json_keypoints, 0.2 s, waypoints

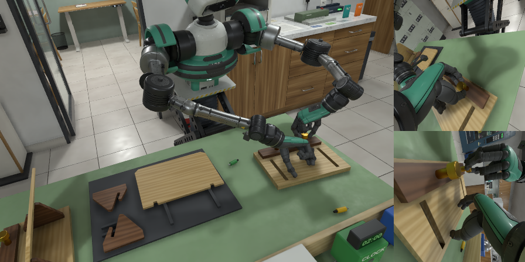R 619 57 35, 56 15 -81, -17 98 6, 67, tips 13 7 124, 23 89 125, 7 89 125, -10 41 65, -21 39 59. L 515 160 72, 1 -1 -100, 65 76 0, 19, tips 15 -30 124, 24 -64 125, 6 -64 125, -10 -42 56, -22 -42 51. Base. Camera 1116 -506 665, -77 31 -55, 42 90 -8
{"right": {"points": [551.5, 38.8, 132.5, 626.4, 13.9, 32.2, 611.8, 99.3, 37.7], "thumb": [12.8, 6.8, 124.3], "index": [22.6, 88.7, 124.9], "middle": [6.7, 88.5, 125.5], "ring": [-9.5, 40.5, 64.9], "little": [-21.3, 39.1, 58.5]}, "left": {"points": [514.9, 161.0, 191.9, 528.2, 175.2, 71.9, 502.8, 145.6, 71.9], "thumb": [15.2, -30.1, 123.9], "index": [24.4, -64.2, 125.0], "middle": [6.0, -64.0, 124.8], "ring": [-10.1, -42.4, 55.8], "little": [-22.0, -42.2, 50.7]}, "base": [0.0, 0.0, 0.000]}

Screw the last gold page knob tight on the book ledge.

{"right": {"points": [552.0, 38.8, 127.0, 626.5, 12.7, 26.6, 611.8, 99.0, 31.5], "thumb": [15.0, 6.4, 125.0], "index": [24.1, 88.9, 125.1], "middle": [6.6, 88.4, 125.5], "ring": [-9.5, 40.5, 65.0], "little": [-21.1, 39.1, 58.6]}, "left": {"points": [515.4, 160.2, 191.5, 530.0, 172.7, 71.6, 501.4, 148.4, 71.4], "thumb": [15.2, -29.1, 123.9], "index": [24.4, -65.2, 125.0], "middle": [6.0, -65.0, 124.8], "ring": [-10.6, -41.9, 56.2], "little": [-21.3, -41.3, 51.1]}, "base": [0.1, 0.0, 0.000]}
